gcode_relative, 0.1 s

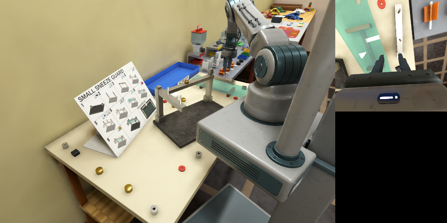R 553 -452 115, 0 0 -100, 11 -99 0, 40. Base. Camera -186 611 630, 65 -51 -56, -63 -78 -2

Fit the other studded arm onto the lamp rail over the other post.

G91 G1 X1.7 Y-9.0 Z-5.0
